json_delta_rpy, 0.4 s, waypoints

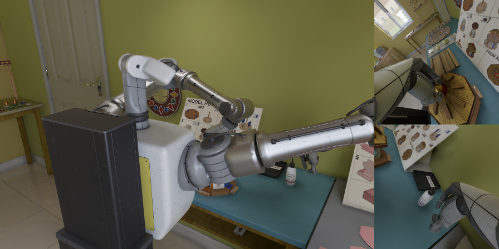R 577 -402 97, 0 0 -100, 82 58 0, 8, tips 17 33 122, 18 68 124, 7 47 80, -11 44 71. L 451 -57 154, 0 0 -100, 5 -100 0, 18, tips 15 -31 134, 26 -65 136, 6 -65 135, -11 -47 61. Base. Camera -507 -497 650, 81 48 -33, 50 -86 -3

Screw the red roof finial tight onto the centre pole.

{"right": {"position": {"x": -0.1, "y": 0.0, "z": -0.1}, "rotation": {"roll": 0.0, "pitch": 0.0, "yaw": 0.1}, "thumb": {"thumb_x": 0.1, "thumb_y": -0.2, "thumb_z": 0.0}, "middle": {"middle_x": -0.1, "middle_y": 0.4, "middle_z": 0.2}, "ring": {"ring_x": 0.0, "ring_y": 0.0, "ring_z": 0.1}}, "left": {"position": {"x": -0.6, "y": 0.3, "z": 0.3}, "rotation": {"roll": 0.1, "pitch": 0.1, "yaw": 1.2}, "grip": 0.21, "thumb": {"thumb_x": 0.1, "thumb_y": 0.3, "thumb_z": -0.2}, "index": {"index_x": 0.0, "index_y": -2.8, "index_z": 0.1}, "middle": {"middle_x": 0.0, "middle_y": -2.3, "middle_z": 0.2}, "ring": {"ring_x": 0.0, "ring_y": -0.1, "ring_z": 0.0}}, "base": {"forward": 0.3, "left": 0.4, "turn_left": 0.0}}
